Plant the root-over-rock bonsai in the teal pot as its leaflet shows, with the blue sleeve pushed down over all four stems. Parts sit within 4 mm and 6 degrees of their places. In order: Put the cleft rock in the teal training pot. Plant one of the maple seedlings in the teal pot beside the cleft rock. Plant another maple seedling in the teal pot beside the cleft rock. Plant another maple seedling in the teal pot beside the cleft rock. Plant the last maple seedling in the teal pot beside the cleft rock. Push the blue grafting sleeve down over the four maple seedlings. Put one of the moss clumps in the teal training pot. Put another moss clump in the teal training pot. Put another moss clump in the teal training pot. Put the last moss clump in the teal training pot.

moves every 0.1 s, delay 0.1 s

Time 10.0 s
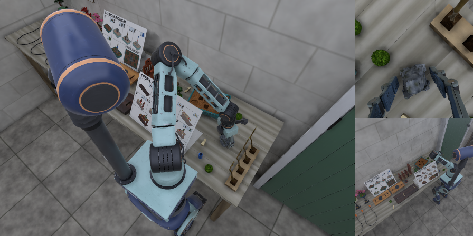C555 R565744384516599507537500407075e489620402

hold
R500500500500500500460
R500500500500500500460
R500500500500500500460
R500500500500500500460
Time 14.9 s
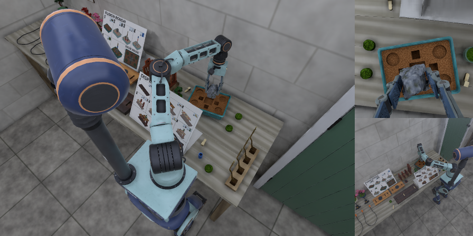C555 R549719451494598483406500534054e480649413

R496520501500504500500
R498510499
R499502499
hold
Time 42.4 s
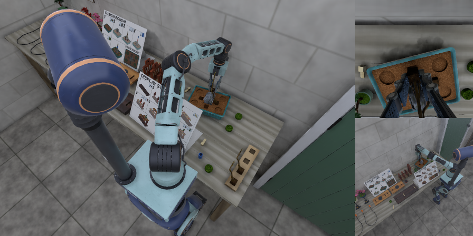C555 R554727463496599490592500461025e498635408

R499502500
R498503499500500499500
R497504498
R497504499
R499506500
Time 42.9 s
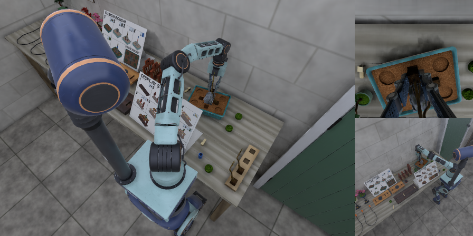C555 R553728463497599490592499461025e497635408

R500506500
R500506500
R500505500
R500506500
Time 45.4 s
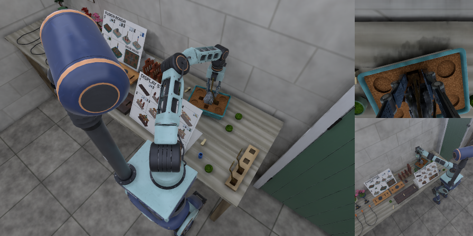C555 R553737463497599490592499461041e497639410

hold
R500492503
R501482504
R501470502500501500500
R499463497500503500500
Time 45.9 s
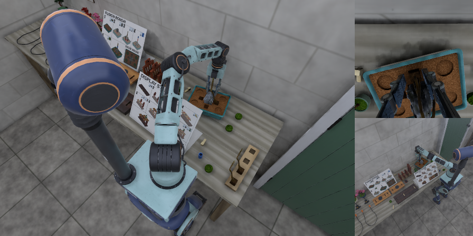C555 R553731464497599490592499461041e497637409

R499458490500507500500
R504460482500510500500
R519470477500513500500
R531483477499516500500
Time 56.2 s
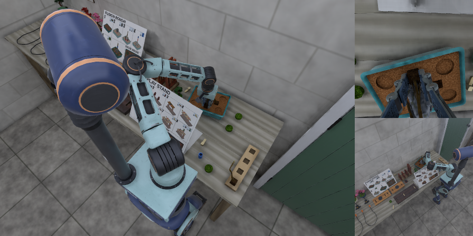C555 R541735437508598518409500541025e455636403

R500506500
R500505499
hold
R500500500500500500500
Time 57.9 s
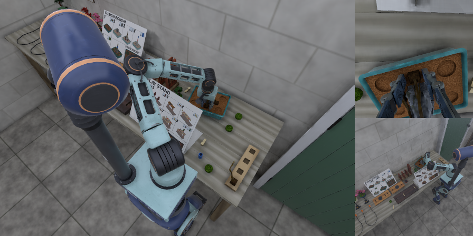C555 R541737437508598518409500541041e456637403

R504476487500499500500
R514474483499497500500
R523474477500492500500e519482499
R529476469500488500500e527481500
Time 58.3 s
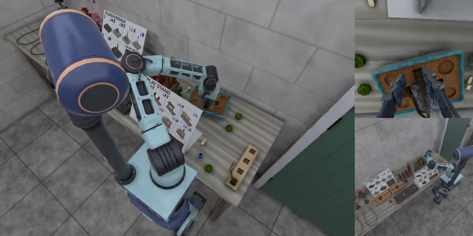C555 R543728432508598518408500539041e457630401

R529480462499485501500e532480500
R526485460499483500500e533480498
R523489457500483500500e532481497
R520492455500484500500e532483496
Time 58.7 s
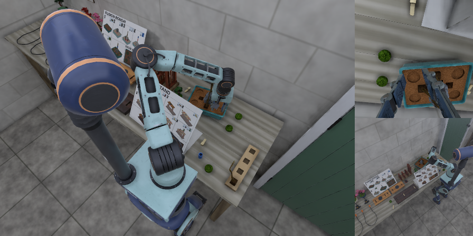C555 R555719416503598519402500518041e469621400

R518494454500483500500e533485495
R517496452500483500500
R515498452500483500500
R513500451500483500500
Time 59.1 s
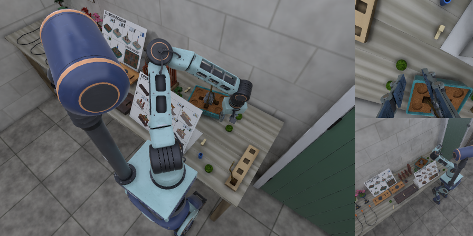C555 R563716396498598520400500493041e484614398

R511502452500484500500
R510503451501483500500
R509503452501483500500e540495487
R508504451501483501500e541498487
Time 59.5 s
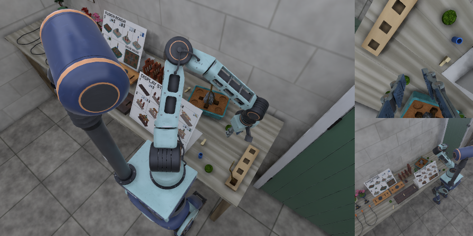C555 R568717375492597521405500467041e502608392

R507506450501483501500e543499484
R507506450502483501500e543500481
R505507452502484502500
R504508452502484502500
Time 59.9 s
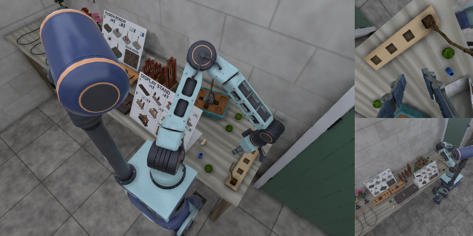C555 R571719353485596522417500444041e520608385

R504510452502484503500
R503512453502484503500
R502516456502488502500
R499519461501492501500
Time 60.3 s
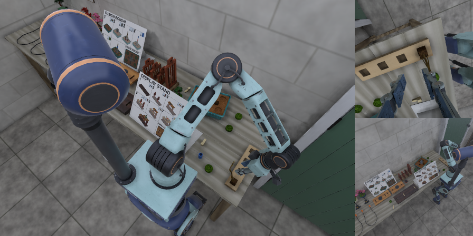C555 R572723332476595521433500426041e540611373

R496519477500496501500e521515491
R495517493
R497511501
hold
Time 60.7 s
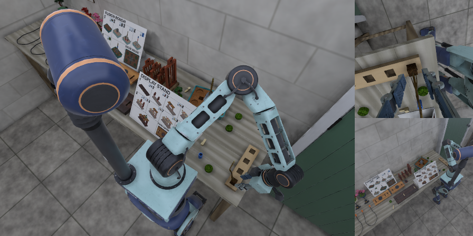C555 R571731321472594521439500421041e550617368

R500500500
hold
R500501501
R498504504500499500500
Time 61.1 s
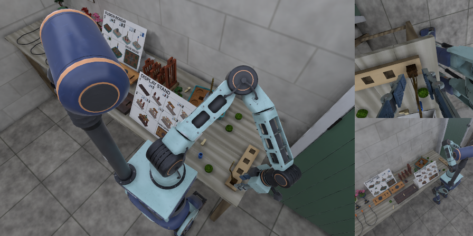C555 R571732322473594521439500421041e550617368

R496508508
R496513509
R497516506
R497516502
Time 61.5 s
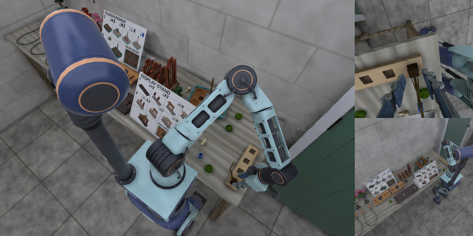C555 R570736324472594521439500421041e550618370

R498513501
R499507500
hold
R500500500
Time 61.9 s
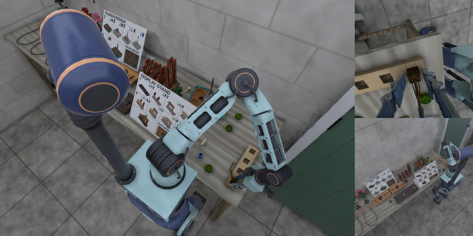C555 R569741325472594521439499420041e552621370

R500500500500500500460
hold
hold
hold
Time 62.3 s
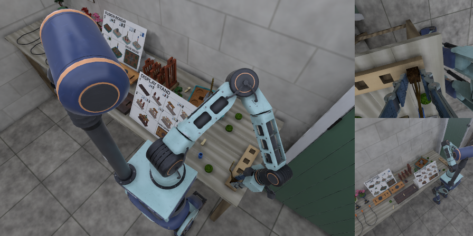C555 R569741325472594521439499420026e552621370

hold
hold
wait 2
R500491501
R500479501
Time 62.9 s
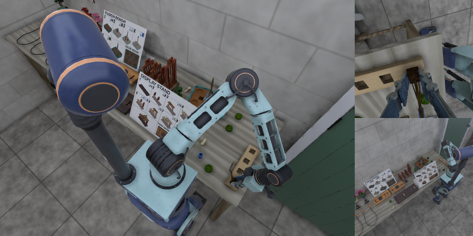C555 R569741325472594521439499420025e552621370

R498466501
R496457502500500500500e475475504
R492451506e468473505
R488448510e462471504
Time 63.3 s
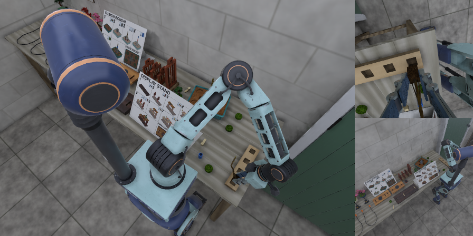C555 R568727325473594520439500421025e544613371

R485449514e458471503
R484451519e456474503
R482454524e452478505
R481456529e450482506
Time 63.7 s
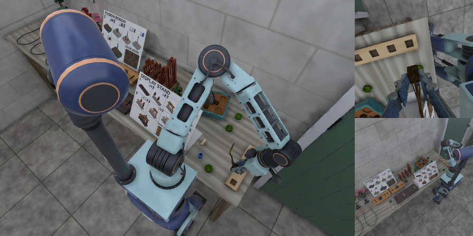C555 R562705331474594520439500421025e525600373

R481460534e451488508
R482464538e454495511
R482469543e456502513
R482474546e459506514
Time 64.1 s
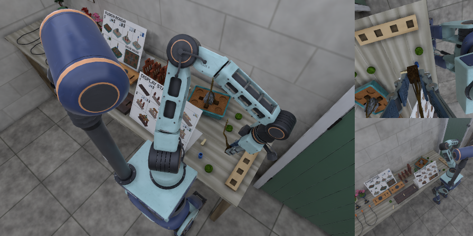C555 R554688345474594520439499421025e502594377

R484479550e463509515
R485484551501499501500e468511514
R486489551502496501500e472511511
R487493549502492501500
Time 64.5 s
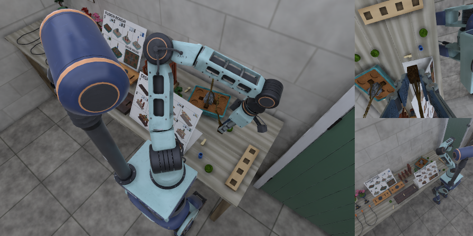C555 R547678366473594519440499420025e485598383

R490497541501487501500
R493500531501483500500
R495501523501482500500
R495501520501481500500
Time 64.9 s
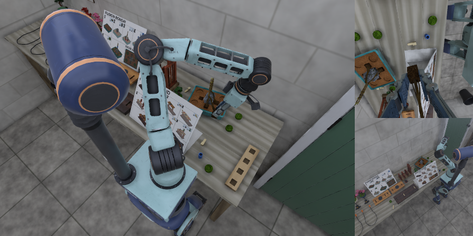C555 R543676383469594514455499411025e478601385

R495501519500481500500
R496502518500481500500
R496503518501481500500
R496503518501481500500
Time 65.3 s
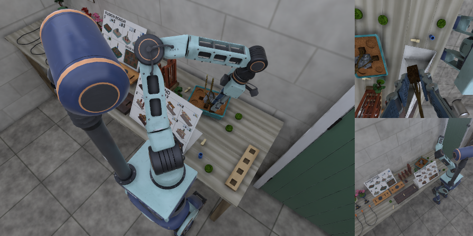C555 R541677392466594505482499402025e477601385

R495503517500481500500e500504504
R496504517500482500500e500505505
R496504518501482500500e500504504
R496504517501482500500
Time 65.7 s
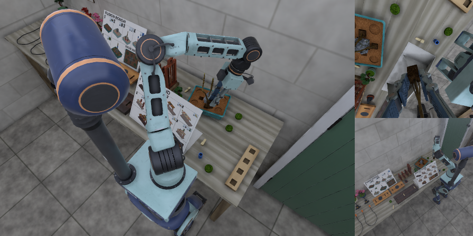C555 R539678400466594495512499401025e477602387

R496505517501481500500
R496506517500481500500
R496506517500482500500
R496506517501481500500
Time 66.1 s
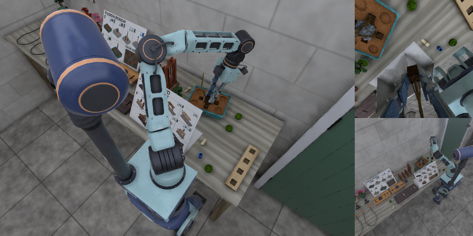C555 R538681407469594486540499408025e477604388

R496506516501481500500
R496506517500482500500
R495507517500482500500
R496508516500481500500
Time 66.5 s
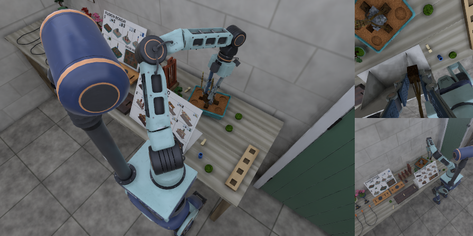C555 R536683415474594478564500423025e477606390

R496507516501481500500e496508507
R496507516501481500500
R495508516500481500500
R496509516500481500500
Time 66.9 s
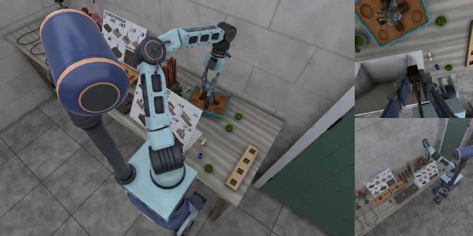C555 R534686422481594471583500445025e475609393

R496509516501482500500
R496509515501482500500
R496509515500481500500
R496510515500481500500
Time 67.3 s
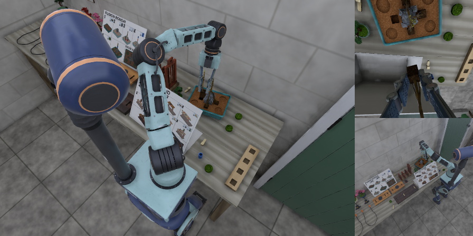C555 R533690429490594467596500471025e474612395

R496511515500481500500
R495510515501481500500
R496510515501481500500
R495511515500481500500
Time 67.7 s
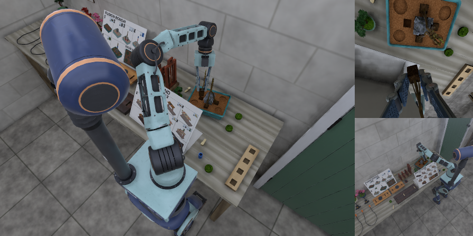C555 R531695436500594465600500500025e472615396

R496511514500482500500e491509504
R496512514501481500500e486514506
R496512513501481500500e486511503
R495512513500481500500e489508502
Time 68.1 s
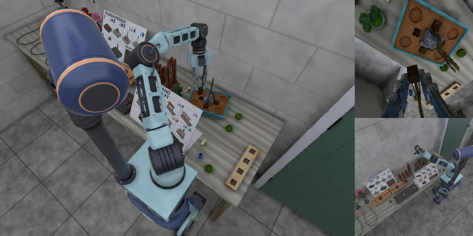C555 R529700442509594467596501528025e468619398

R495512513500481500500e487510503
R496513513501481500500e486511502
R496513513501481500500e489507500
R496513512500482499500
